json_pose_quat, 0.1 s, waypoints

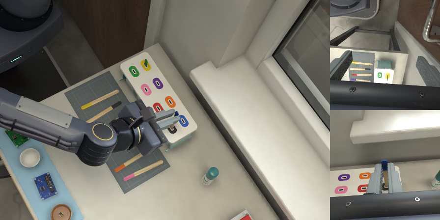R 581 285 181, 0 87 -48, 100 0 0, 9. L 203 305 299, 0 0 -100, 0 100 0, 110. Camera 830 -32 1171, -25 29 -92, 53 84 12
{"right": {"position": [0.581, 0.285, 0.181], "rotation": [0.360, -0.609, -0.609, -0.358], "gripper": 0.009}, "left": {"position": [0.203, 0.305, 0.299], "rotation": [0.001, 0.000, -1.000, 0.001], "gripper": 0.110}}

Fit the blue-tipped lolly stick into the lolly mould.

{"right": {"position": [0.581, 0.285, 0.161], "rotation": [0.357, -0.607, -0.612, -0.361], "gripper": 0.000}, "left": {"rotation": [0.000, 0.000, -1.000, 0.000]}}
